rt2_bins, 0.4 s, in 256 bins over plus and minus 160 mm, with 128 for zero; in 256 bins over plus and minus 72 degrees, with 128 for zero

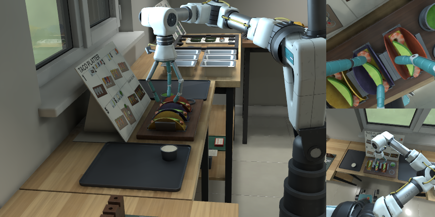R 469 -227 96, 0 -1 -100, -92 -39 0, 60, tips 0 -36 200, 31 18 200, -32 19 199. Camera 385 1229 614, 6 -93 -36, -100 -5 -4

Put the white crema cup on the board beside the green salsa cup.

0 124 213 128 128 128 128 167 128 128 128 128 128 128 128 128 128
